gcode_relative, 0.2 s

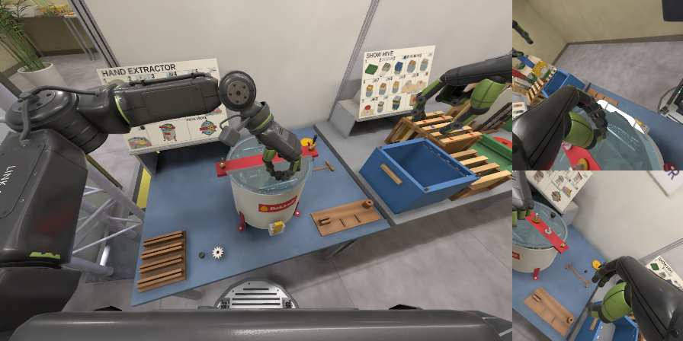R 402 -370 1191, 0 -1 -100, 90 43 -1, 36, tips 15 21 125, 24 73 125, 6 72 125, -10 40 66, -21 39 60. L 375 -64 1053, -1 1 -100, 26 97 1, 13, tips 15 -30 124, 23 -59 126, 6 -58 125, -10 -43 56, -22 -41 51. Base. Camera 100 -4 1397, 64 0 -77, 0 -100 0

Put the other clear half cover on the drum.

T1 G91 G1 X0.2 Y0.8 Z0.2 A0.0 B0.0 C0.0 S36.5
T2 G91 G1 X0.0 Y-0.1 Z-0.9 A0.3 B-0.4 C-0.4 S0.0
